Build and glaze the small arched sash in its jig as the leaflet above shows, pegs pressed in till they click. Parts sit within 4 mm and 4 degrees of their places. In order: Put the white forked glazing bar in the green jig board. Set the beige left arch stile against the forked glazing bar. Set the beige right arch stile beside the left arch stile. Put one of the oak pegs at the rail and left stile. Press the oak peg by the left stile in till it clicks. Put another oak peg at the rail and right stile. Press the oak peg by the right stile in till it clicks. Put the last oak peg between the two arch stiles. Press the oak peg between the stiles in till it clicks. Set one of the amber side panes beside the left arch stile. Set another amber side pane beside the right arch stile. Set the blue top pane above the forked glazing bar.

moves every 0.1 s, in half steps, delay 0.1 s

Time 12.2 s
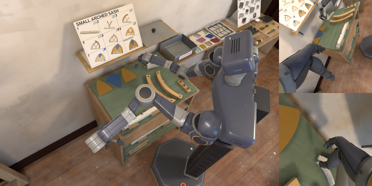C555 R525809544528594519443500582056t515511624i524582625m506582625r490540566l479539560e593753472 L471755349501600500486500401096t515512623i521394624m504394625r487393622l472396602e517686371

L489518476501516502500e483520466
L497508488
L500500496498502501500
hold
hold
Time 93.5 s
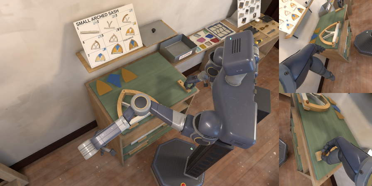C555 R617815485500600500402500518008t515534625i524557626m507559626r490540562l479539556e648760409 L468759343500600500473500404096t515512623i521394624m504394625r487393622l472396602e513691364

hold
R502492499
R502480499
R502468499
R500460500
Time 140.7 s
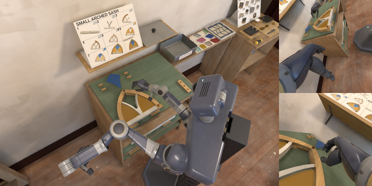C555 R506805475446580526431440540021t515529624i524565625m506565625r490540566l478539559e608805401 L442794332500600500463500407096t515512623i521394624m504394625r487393622l472396602e489725348

R443500582509472516500
R444502582509474516500
R446506575508478514500
R445512564507482510500
R449520547505488506500
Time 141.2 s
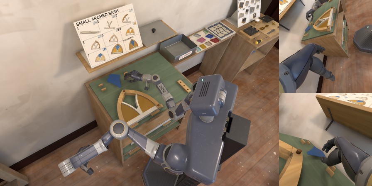C555 R489806497431570517433429519022t515529624i524565626m506566625r490540566l478539559e582801418 L442794332500600500463500407096t515512623i521394624m504394625r487393622l472396602e489725348

R455526531
R465526520
R473520514
R487510506
R498502501
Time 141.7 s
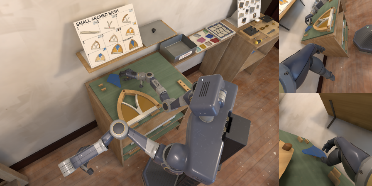C555 R478813505429568516433427515022t515529624i524565626m506566625r490540566l478539559e571794429 L442794332500600500463500407096t515512623i521394624m504394625r487393622l472396602e489725348

hold
hold
hold
R496512500
R487524501500498500500
R484524503
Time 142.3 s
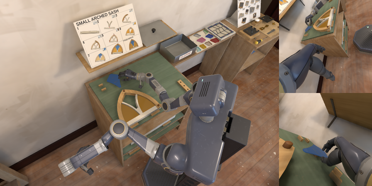C555 R477815505429569515433427515022t515529624i524565626m506566625r490540566l478539559e570794430 L442794332500600500463500407096t515512623i521394624m504394625r487393622l472396602e489725348

R484518503
R483510501
R486502502
R487500501
R487500501
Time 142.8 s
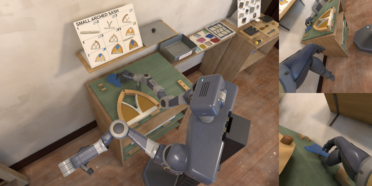C555 R472818506429568515433427515021t515529624i524565626m506566625r490540566l478539559e567791433 L442794332500600500463500407096t515512623i521394624m504394625r487393622l472396602e489725348

R491500500
Rt500498500
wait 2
Rt500503500i500495500m500497500
Rm500496500
Rt500504500i500494500m500496500
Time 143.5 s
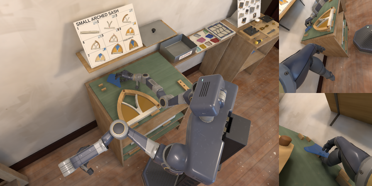C555 R471819506429569515433427515020t515529624i524564626m506565625r490540566l478539559e566790434 L442794332500600500463500407096t515512623i521394624m504394625r487393622l472396602e489725348

Rt500504500i500494500m500496500
Rt500504500i500494500m500496500
Rt500499500i500499499m500496500
Rm500495500
Rt501502499i499496499m500500499
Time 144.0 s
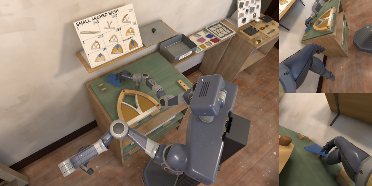C555 R471819506429568515433427515011t515532625i524557626m506559625r490540566l478539559e566790434 L442794332500600500463500407096t515512623i521394624m504394625r487393622l472396602e489725348

Rt501510498i499494499m500498499r500500499l501500499
Rt501511498i499494499m500498498r500500497l501501498
Ri499494498m500496498l501500497
Rt501510497i498493498r500500497
Rt501510497m499495498r500500497l500500498
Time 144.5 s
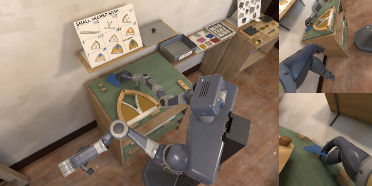C555 R471818506429568515433427515008t515534624i524556626m506558625r490540564l479540557e566790434 L442794332500600500463500407096t515512623i521394624m504394625r487393622l472396602e489725348

Rt501511496i498492497m499494498l500501498
Rt501512496i498491497r500501497l500501498
R502500499t502514496l500501498
R503492501
R503484501500500500500t502516495i498490496m500493497r500501498l500501498
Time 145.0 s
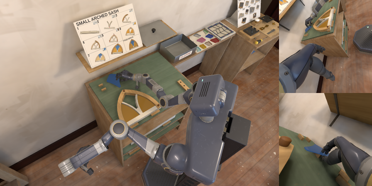C555 R471818506428568515434427515007t514535624i523555626m506558625r490541560l479541554e566790434 L442794332500600500463500407096t515512623i521394624m504394625r487393622l472396602e489725348

R502476499501500502500
R504472498501500506500t502514495i498488495m500490496r500501498l500501498
R506466499502500510500
R506460499504502514500
R508454499504502518500r499501499
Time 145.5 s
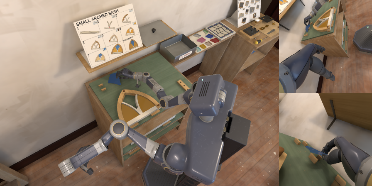C555 R471810506424563516438423514000t514539623i524551625m507555624r490542557l478542551e566790433 L442794332500600500463500407096t515512623i521394624m504394625r487393622l472396602e489725348

R507452497503500521500
R510446498503500523500
R512444497505500522500
R512454497504500520500
R507466497504500514500
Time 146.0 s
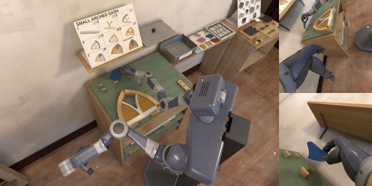C555 R473797506414547519454412511000t514540623i524551625m507555624r489542557l478542551e566792430 L442794332500600500463500407096t515512623i521394624m504394625r487393622l472396602e489725348

R505480498501500508500
hold
hold
hold
hold
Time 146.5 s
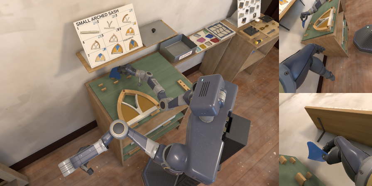C555 R473793506412542519459409510000t514540623i524551625m507555624r489542557l478542551e566792429 L442794332500600500463500407096t515512623i521394624m504394625r487393622l472396602e489725348

R515496474494500496500
R529494448488502492500
R541490429484504489500
R546488421482504488500
R547490418482504488500
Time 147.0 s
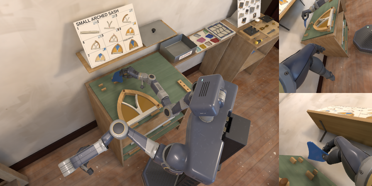C555 R480792494415550517453414519000t514540623i524551625m507555625r489542557l478542551e573798420 L442794332500600500463500407096t515512623i521394624m504394625r487393622l472396602e489725348

R546494421484504489500
R544500426487502495500t503511497i497490496m498492496r500501499
R542504431490500498500
R541510436494500501500
R540514438495500504500
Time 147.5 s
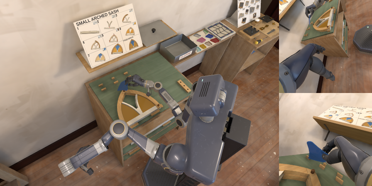C555 R492793473419558512448420531000t514540623i524552625m505555624r490543556l478542551e594805406 L442794332500600500463500407096t515512623i521394624m504394625r487393622l472396602e489725348

R539518441499500507500
R537520444501500508500
R532520453501500508500
R524516465
R514506483
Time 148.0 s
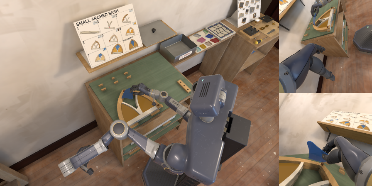C555 R501798458416553512453418532000t514540623i523552625m505555624r490543556l478542551e616803399 L442794332500600500463500407096t515512623i521394624m504394625r487393622l472396602e489725348

hold
hold
hold
R502500499
hold
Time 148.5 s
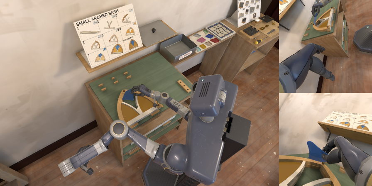C555 R502799457416553512453418531000t514540623i523552625m505554624r490543556l478542551e619803398 L442794332500600500463500407096t515512623i521394624m504394625r487393622l472396602e489725348

hold
R502508499503492503500
R502516499506488504500
R503518501503492503500
R503518501501496502500
R502518499
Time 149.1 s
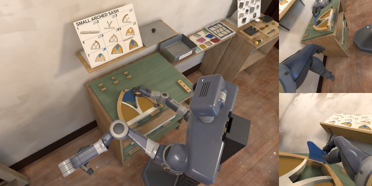C555 R502802457414551509453416527000t514540623i523552625m505554624r490543556l478542551e617803398 L442794332500600500463500407096t515512623i521394624m504394625r487393622l472396602e489725348

R501516497
R500512500
R500506500
R500502500
hold
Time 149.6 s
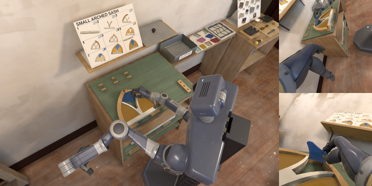C555 R502806457414551508453416526000t514540623i523552625m505554624r490543556l478542551e616803398 L442794332500600500463500407096t515512623i521394624m504394625r487393622l472396602e489725348

Rt502511496i497489495m500494497
hold
hold
R504500498508500492500t501505498i499494497m500497498
R503500497514500483500t501500500i501500500m500499500
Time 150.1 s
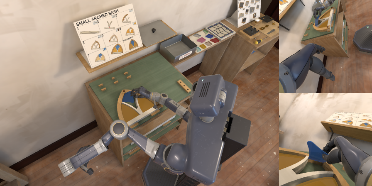C555 R502806457414551508453416526000t514540623i523552625m505555625r490543556l478542551e616803398 L442794332500600500463500407096t515512623i521394624m504394625r487393622l472396602e489725348

R503500497519500478500t500499500i500502500m500502500
R503502497520498476500t500498500i500503500m500503500
R503506497509498472500t500497500i500503500m500504500
R499508498499500468500t500491500i500510500m500508500r500499502l500499501
R498510501494500466500t501485500i500514500m500511500r500500504l500500503
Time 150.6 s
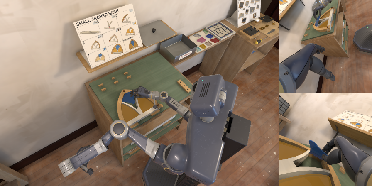C555 R503807457427566515435425515005t514537623i524555625m505558625r490543556l478542551e616803399 L442794332500600500463500407096t515512623i521394624m504394625r487393622l472396602e489725348

R496512502493500464500t501485500r500499504l500499504
R496510502493500464500t501488500m501506501r501497504
R496506502494500466500t501493500r500498504l501497504
R499504503493502470500r500499505l501498503
R501502502496502476500t500500501l501499503
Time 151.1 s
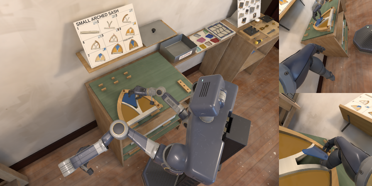C555 R502811457452587510415451518036t515518624i524569625m506569625r490540562l478540556e605805403 L442794332500600500463500407096t515512623i521394624m504394625r487393622l472396602e489725348

R506500499497500484500t500502501
R512500497t500504501r500500501l500500502
R514500496t500504500l500500501
R514498496t500503500
R512498497t500502500
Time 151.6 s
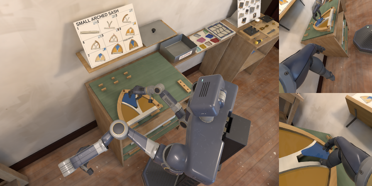C555 R504812456463593508409463520033t516521625i524569625m506569625r490540566l478539560e601805404 L442794332500600500463500407096t515512623i521394624m504394625r487393622l472396602e489725348

R513500499
R514498498t499503500
R516492497
R516484497
R516480497
